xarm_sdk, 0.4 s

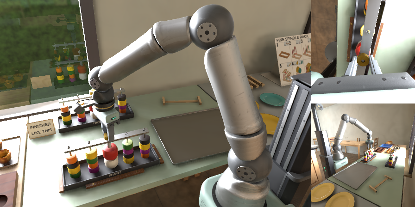R 375 -324 161, 0 0 -100, 26 -96 0, 31. Base. Camera 467 358 718, -31 -79 -53, -93 36 1
arm.set_servo_cartesian([375.0, -324.2, 160.7, 179.9, 0.3, 15.3])
arm.set_gripper_position(236)
base.move(0.0, 0.0, 0.0)

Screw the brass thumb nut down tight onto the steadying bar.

arm.set_servo_cartesian([376.0, -322.9, 160.7, 180.0, 0.1, 8.7])
arm.set_gripper_position(190)
